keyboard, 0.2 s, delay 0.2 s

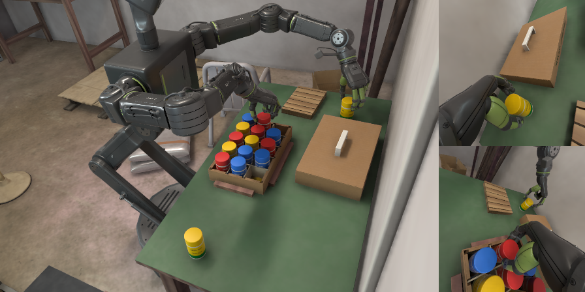R 78 728 995, 0 100 -1, 94 0 34, 40, tips 15 19 124, 24 74 126, 7 74 125, -10 43 56, -22 41 51. L 389 748 1071, 0 100 0, -32 0 95, 59, tips 15 -10 125, 24 -84 126, 6 -84 125, -10 -41 66, -21 -39 60. Base. Camera 821, -7 65 76, 99 10 0

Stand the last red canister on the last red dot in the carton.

R> f3 x15
